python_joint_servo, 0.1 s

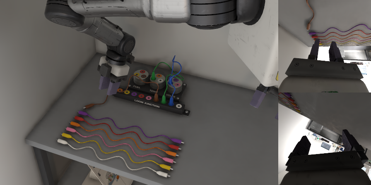R joints -31 5 -15 124 41 -103 33, 127 -67 983, -36 61 -71, -31 -79 -52, 94. L joints 71 46 -124 90 69 -66 -3, 414 376 950, -18 34 -92, -88 -48 0, 31. Torso joints 681. Base. Camera -582 568 1827, 71 -22 -66, -29 -96 0
right.servo_j([-0.544, 0.082, -0.254, 2.160, 0.709, -1.792, 0.568])
right.gripper.move(0.094)
left.servo_j([1.245, 0.795, -2.170, 1.571, 1.201, -1.155, -0.059])
left.gripper.move(0.031)
torso.move(0.681)
base.move(0.000, 0.000, 0.000)

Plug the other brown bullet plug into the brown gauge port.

right.servo_j([-0.544, 0.083, -0.253, 2.158, 0.710, -1.791, 0.567])
left.servo_j([1.192, 0.702, -2.175, 1.385, 1.148, -1.282, -0.218])
